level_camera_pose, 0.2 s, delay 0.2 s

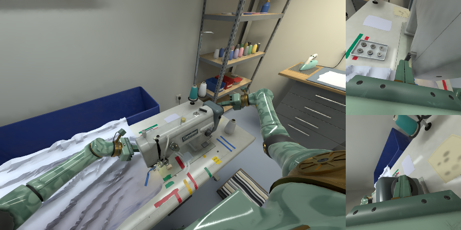R 284 445 586, -77 51 39, 63 71 31, 0. L -159 554 350, 72 58 39, 51 -6 -86, 0. Base. Head -28 42. Camera 672, 0 67 74, 100 0 0
R571611396423551539563571531000 L460638338572558539551494414000 B500500500 E500500

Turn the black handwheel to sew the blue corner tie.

R573621389422551538562572532000 L460638337572558539551494414005
